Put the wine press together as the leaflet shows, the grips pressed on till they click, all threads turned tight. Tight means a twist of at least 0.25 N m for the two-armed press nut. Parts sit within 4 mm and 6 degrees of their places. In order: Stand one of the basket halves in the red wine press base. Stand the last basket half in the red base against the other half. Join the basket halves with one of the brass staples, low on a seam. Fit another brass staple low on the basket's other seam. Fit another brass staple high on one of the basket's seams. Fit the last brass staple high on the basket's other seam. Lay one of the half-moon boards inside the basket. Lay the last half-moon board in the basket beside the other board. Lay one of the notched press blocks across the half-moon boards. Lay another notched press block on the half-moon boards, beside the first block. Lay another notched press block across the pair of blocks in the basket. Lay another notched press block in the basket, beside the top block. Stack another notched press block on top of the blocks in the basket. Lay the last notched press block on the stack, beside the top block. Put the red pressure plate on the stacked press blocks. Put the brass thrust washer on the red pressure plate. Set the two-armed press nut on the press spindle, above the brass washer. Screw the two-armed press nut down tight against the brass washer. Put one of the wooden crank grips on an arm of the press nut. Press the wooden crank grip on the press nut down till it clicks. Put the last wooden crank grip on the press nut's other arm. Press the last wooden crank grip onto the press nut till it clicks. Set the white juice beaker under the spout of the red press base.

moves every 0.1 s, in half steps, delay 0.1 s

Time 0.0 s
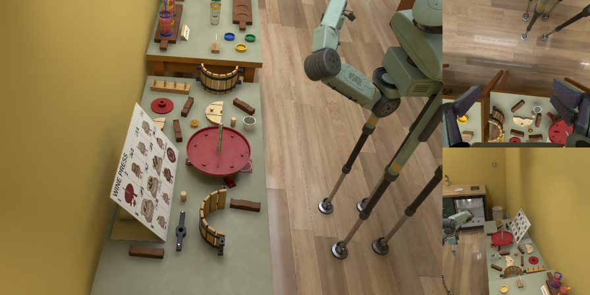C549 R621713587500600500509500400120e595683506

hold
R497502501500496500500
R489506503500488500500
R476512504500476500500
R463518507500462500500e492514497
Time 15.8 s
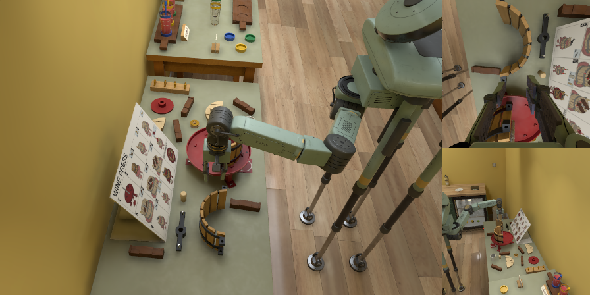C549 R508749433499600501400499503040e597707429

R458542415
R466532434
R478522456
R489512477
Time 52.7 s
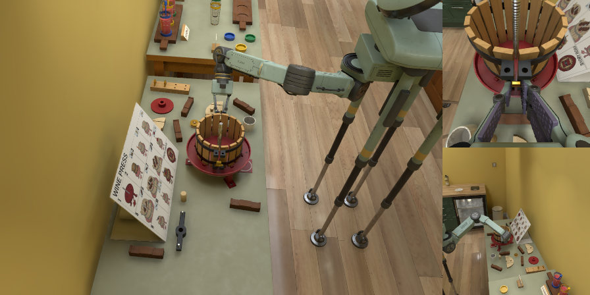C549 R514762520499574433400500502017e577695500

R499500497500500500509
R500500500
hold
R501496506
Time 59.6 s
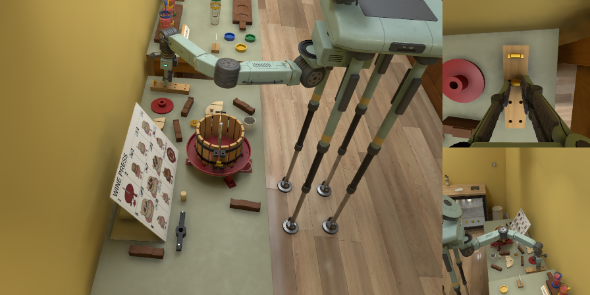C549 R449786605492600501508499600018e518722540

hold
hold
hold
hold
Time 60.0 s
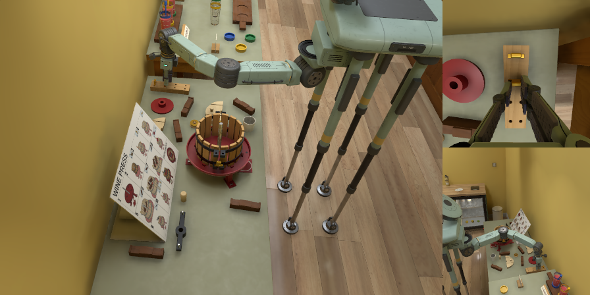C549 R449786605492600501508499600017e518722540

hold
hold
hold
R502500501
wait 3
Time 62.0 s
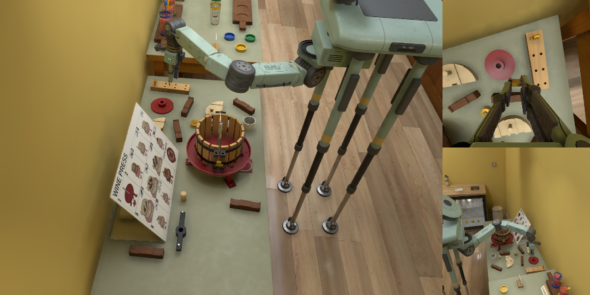C549 R460762582491600503532500595017e530710518

R543458404501530498500
R541458403499530497500
R542456401499530497500
R542456401498528499500
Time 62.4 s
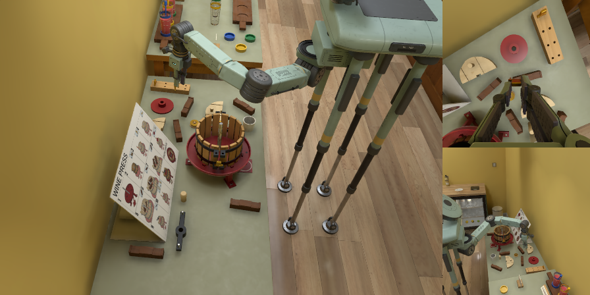C549 R469752561492600505552500585017e543707503

R543456400498530499500e560502452
R543456404498530499500
R541458403501530498500
R541458403501528498500e563482471
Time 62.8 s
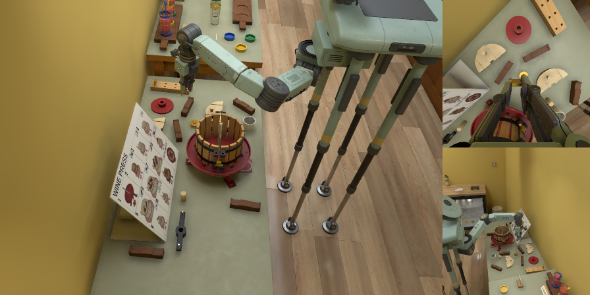C549 R478743540493600506570501572017e557707492

R542458401498528499500e569466477
R542456401498530499500
R542460401500530500500
R543470400500530500500e558480486
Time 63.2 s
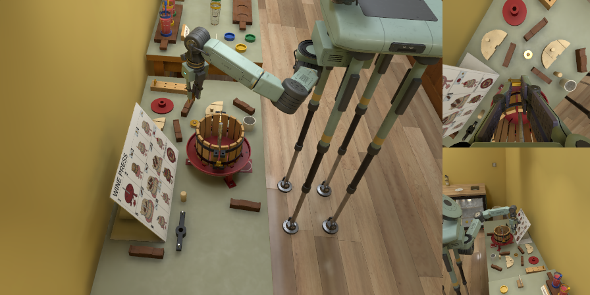C549 R487733519495600507584500555017e570702486

R542478401498530499500e556478490
R543484400498530499500e545496488
R544496398498530499500e545500488
R544508398500528500500e547492492
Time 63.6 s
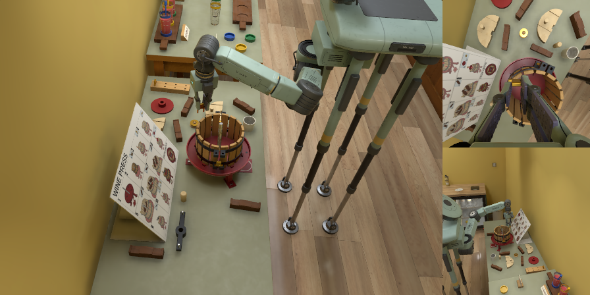C549 R496728497497600508594500535017e582700483

R545512396500528500500e540500492
R545514396498530499500e531510491
R543516400498530499500e530496497
R540518409498526499500e524494499
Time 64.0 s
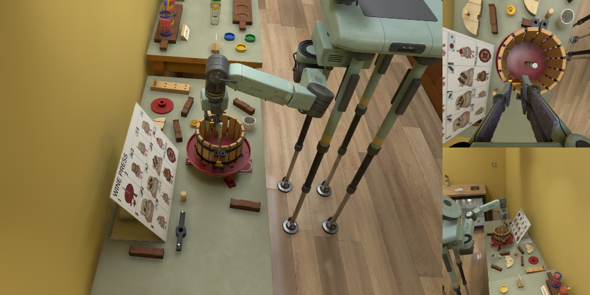C549 R506730475499600509599500514017e590701481

R535520425497522501500
R519526462499514502500
R505528491
R499524506
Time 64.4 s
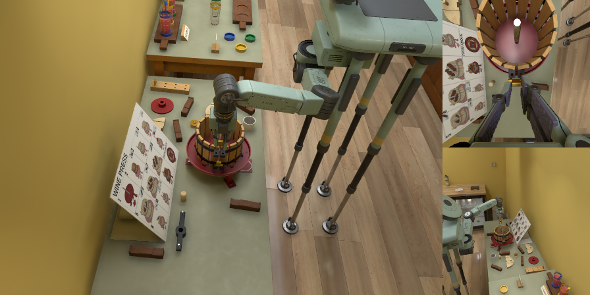C549 R513735459500600509600500498017e595702480

R499518509
R500510504
hold
hold
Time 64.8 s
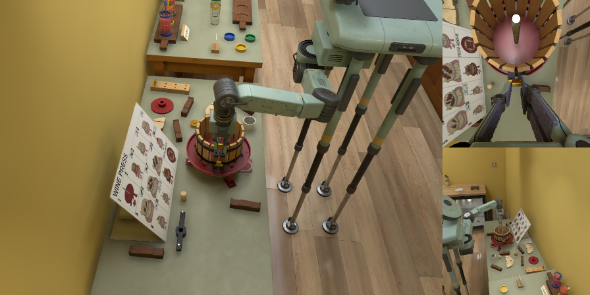C549 R513739461500600508600500498017e596704479

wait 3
R500502500
R500504500498498499500
R502504501
R502504501
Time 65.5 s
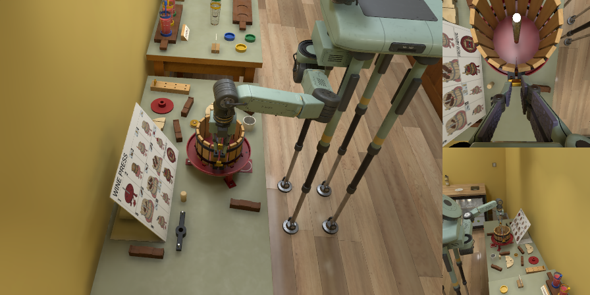C549 R513739461500600508600500498017e596704479

R501504498
R501506498
R500508500
R500510500
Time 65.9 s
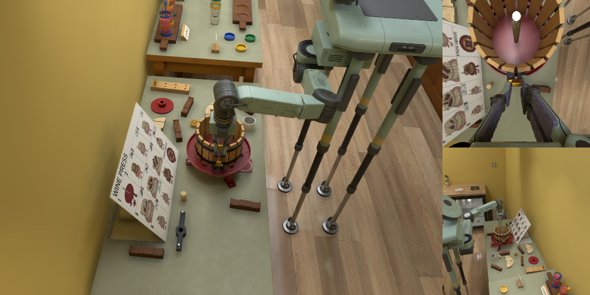C549 R513740461500600508600500499017e597704479

R500510500
R500510500
R500510500
R500510500
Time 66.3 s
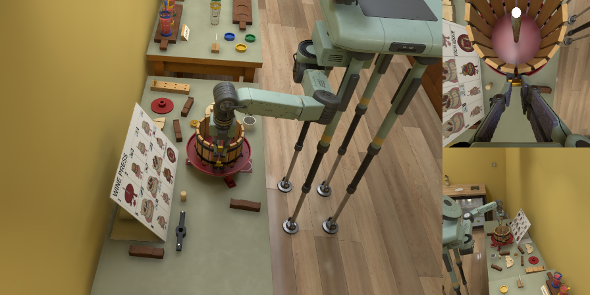C549 R513743461500600508600500499017e597706479

R500510500
R500508500
R500506500
R500504500
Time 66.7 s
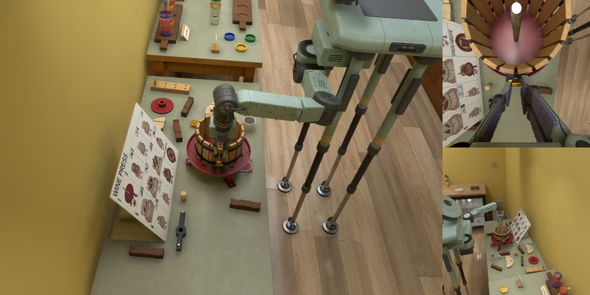C549 R513745460500600508600500499017e597707478

hold
hold
hold
R500500500500500500510
R500500500500500500509
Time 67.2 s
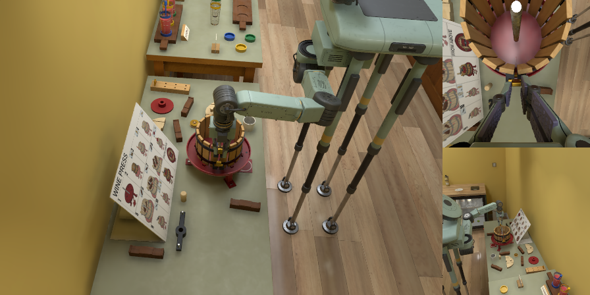C549 R513745460500600508600500499017e598707478

hold
hold
R500494500
R498482499
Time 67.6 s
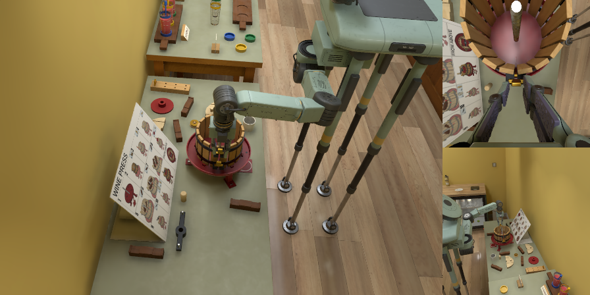C549 R513745460500600508600500499026e598707478

R498462499
R499442497
R491442515498506499510
R471464550498518499500
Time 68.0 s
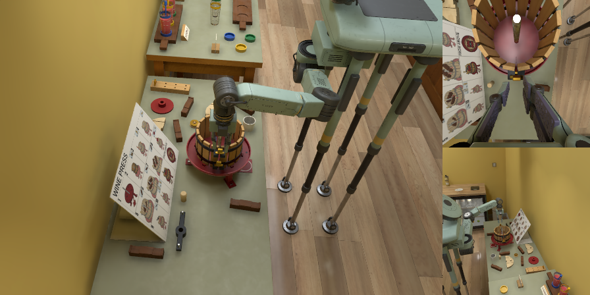C549 R513736460500600508600500498026e596703479

R457486581497526501500
R451498594497530501500
R450500600497530501500
R447500604497532501500
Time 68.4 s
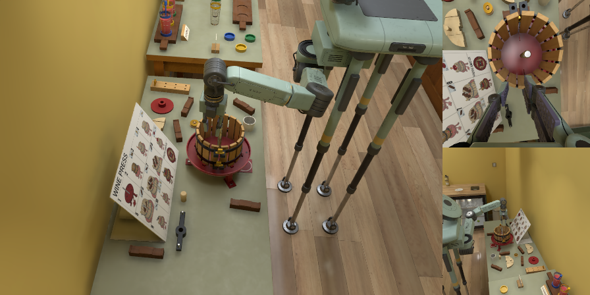C549 R504733478501600505598500479033e589700481

R448502602497532501500
R449506598499532502500
R449512598499530502500
R448520599499532502500
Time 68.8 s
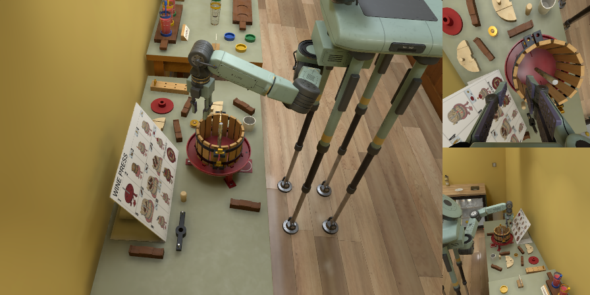C549 R493733500502600503590500456036e578700484

R451526599499532502500
R451530599498532503500e442506525
R449534598500532504500e441508527
R450536596500530504500
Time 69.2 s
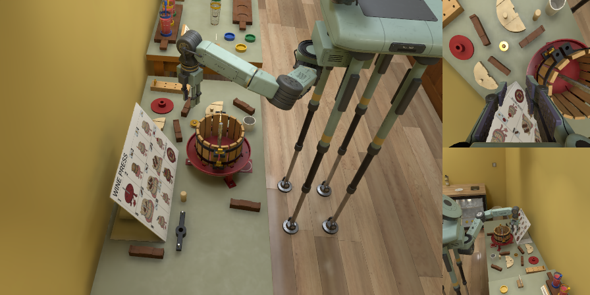C549 R482739521501600501577500437036e565701489

R450538596500530504500
R450538596500532504500
R451536594500532504500
R453536595498532503500
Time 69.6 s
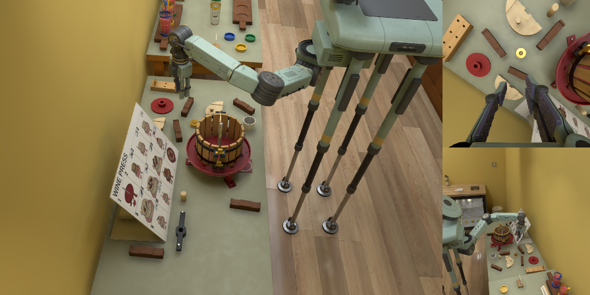C549 R471747542499600500560501420036e551704497

R452538597498532503500
R450536596500530504500
R449536598500530504500
R450536596500532504500
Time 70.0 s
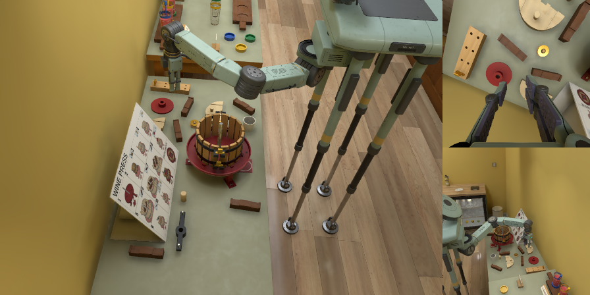C549 R461755563497600500540501408036e537708509

R450536596500532504500
R450536596500532504500
R452538597498532503500
R451536594500530504500
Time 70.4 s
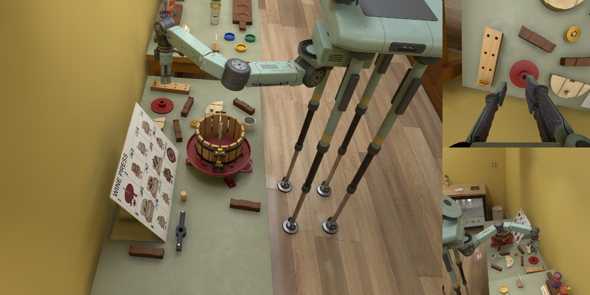C549 R450763584495600500517501401036e525713526

R451534590500528504500
R457532581500526504500
R465524563500522504500
R476516542500514504500
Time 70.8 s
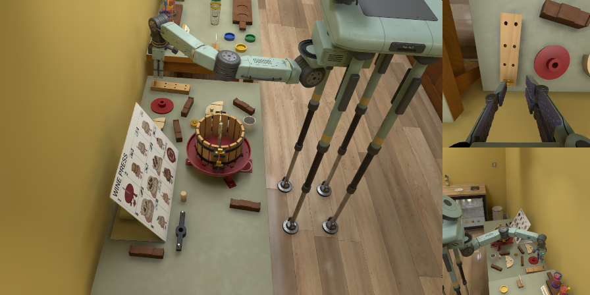C549 R441770602493600500496500400036e517717545

R487506520501506503500
R495502509
hold
hold
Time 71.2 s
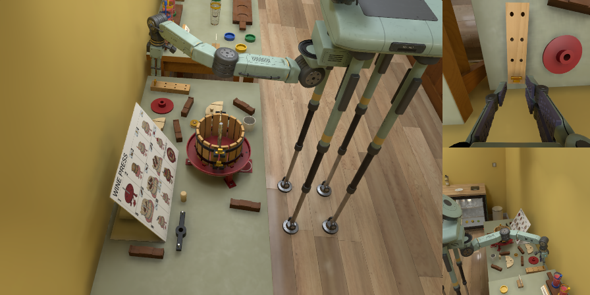C549 R438772607492600501492500400036e515719552

hold
hold
R498512499500502500500
R497526498
R495540497
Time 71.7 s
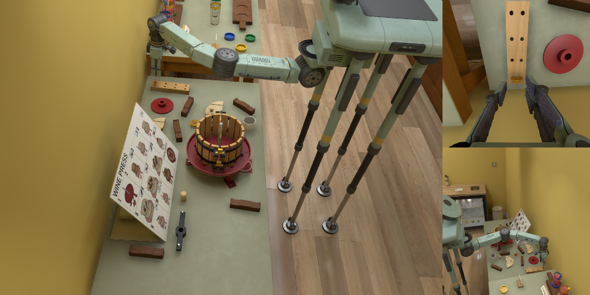C549 R438774607492600501491500400036e515719552

R494546499
R496544500
R497536501
R498528499
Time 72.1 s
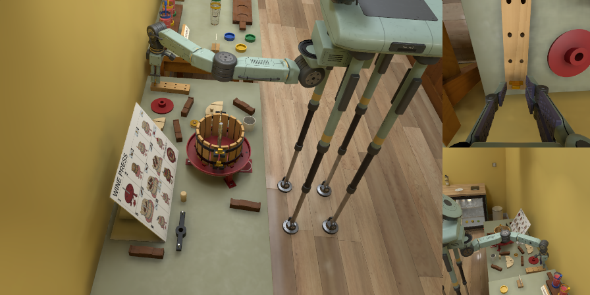C549 R437783606492600501491500400036e515723552

R497518501499500502500
R500510500
R500504500
hold
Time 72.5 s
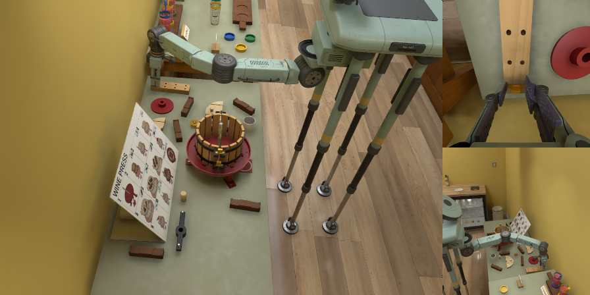C549 R437786606491600500491499400036e515726552

R500500500500500500464
hold
hold
hold
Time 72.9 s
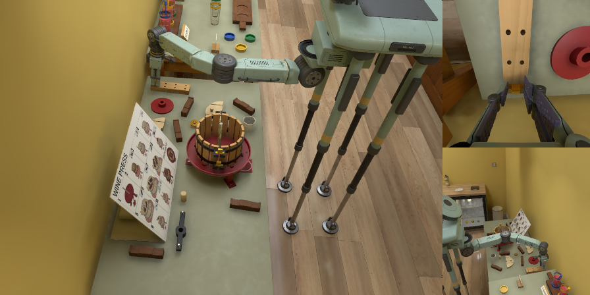C549 R437786606491600500491499400027e515726552

hold
hold
hold
hold
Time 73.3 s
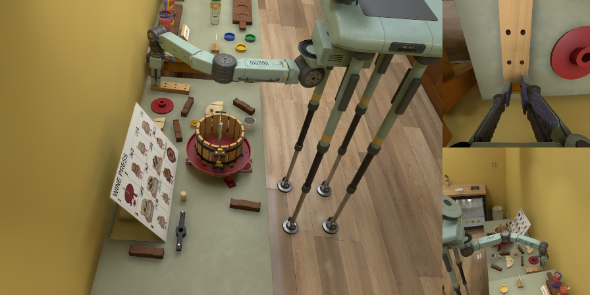C549 R437786606491600500491499400017e515726552

hold
hold
R500492500
R500484500
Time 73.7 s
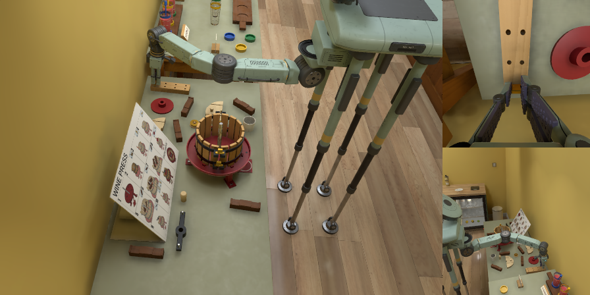C549 R437786606491600500491499400017e515726552

R501474503
R501464503501500498500
R504448498
R510438487500494500500
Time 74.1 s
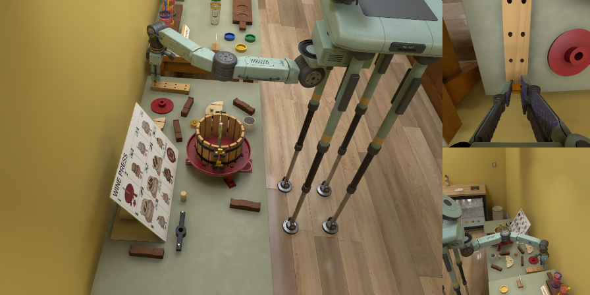C549 R437780607492600501491500400017e515723553

R529442464500480500500
R551452440501468498500
R566460423501460498500
R572462418501456498500
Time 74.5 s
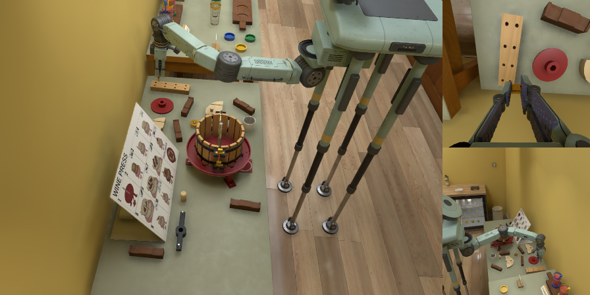C549 R445768597491600500508500400017e518716542

R576462415501454498500
R577462414499454497500
R573462416499456497500
R573462416499454497500
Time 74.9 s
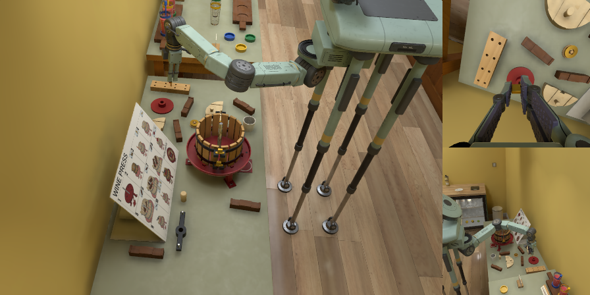C549 R461760579491600497540500408017e528710521

R573462416499454497500
R575462417499454497500
R575462417501454498500
R572462418501456498500
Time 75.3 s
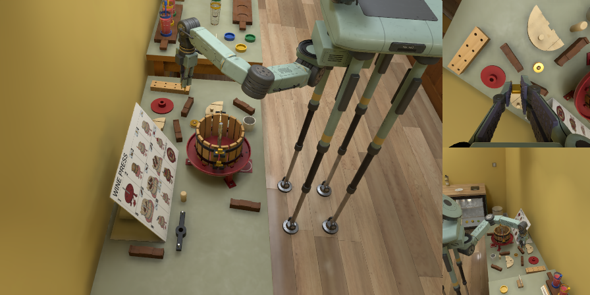C549 R476752562493600494568501427017e543703505

R573462416499454497500
R576462415499454497500
R575462417499454497500
R573462416501454498500
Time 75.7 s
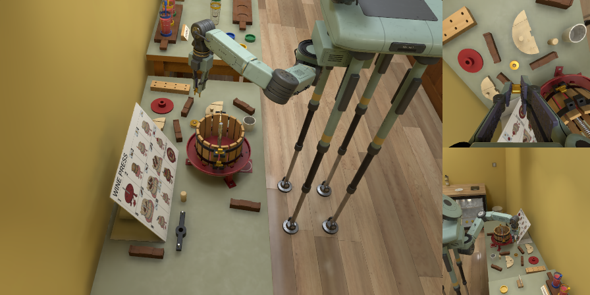C549 R492744544495600492588500453017e561698493

R573460416501454498500
R573462416499454497500
R566470423498460499500
R555480433498464499500e568510481
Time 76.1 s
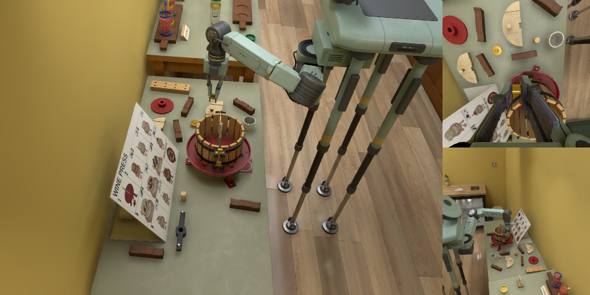C549 R507736526499600492599500484017e581694486

R535500456501478498500
R513520475501492498500
R502526489
R500520493
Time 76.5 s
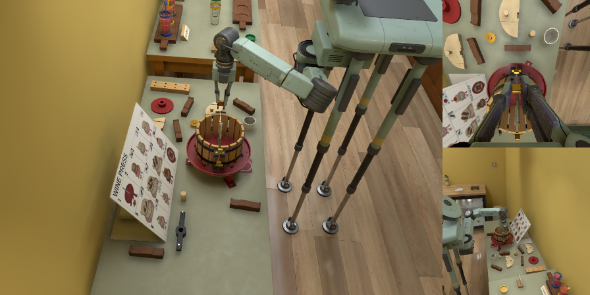C549 R514737518500600492600500497017e591696483

R499510497
hold
hold
hold
hold
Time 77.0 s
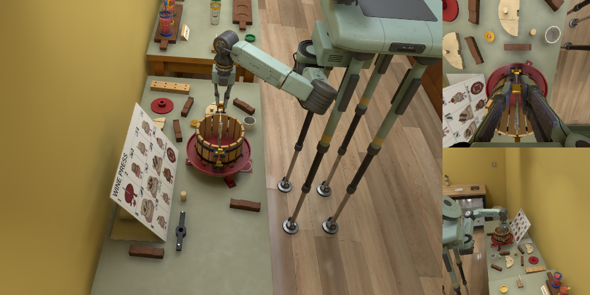C549 R513739517500600492600500497017e592698482

hold
R500502500498498499500
R502504501
R503506502499498502500
R502506501
hold
